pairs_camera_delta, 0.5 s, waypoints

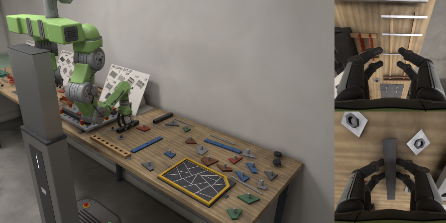R -261 93 1859, 0 91 40, -77 -26 59, 23, tips 19 -19 147, 18 20 147, -18 20 147, -18 -20 147. L -810 -180 2140, 0 91 41, -68 30 -67, 34, tips 19 25 146, 18 -25 147, -18 -25 147, -18 25 147. Base. Camera 873, 0 -91 -41

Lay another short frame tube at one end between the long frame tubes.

R: position x=+0 y=-9 z=-4 rotation rx=+0.2 ry=+0.0 rz=+0.0 grip=-20 thumb thumb_x=+0 thumb_y=+27 thumb_z=-14 index index_x=+0 index_y=-37 index_z=-20 middle middle_x=+0 middle_y=-37 middle_z=-20 ring ring_x=+0 ring_y=+36 ring_z=-20 | L: position x=-1 y=+0 z=+0 rotation rx=-0.1 ry=-0.5 rz=+0.0 grip=+1 thumb thumb_x=+0 thumb_y=+1 thumb_z=+0 index index_x=+0 index_y=-1 index_z=+0 middle middle_x=+0 middle_y=+0 middle_z=+0 ring ring_x=+0 ring_y=+0 ring_z=+0 | base forward=+0 left=+1 turn_left=+0.0
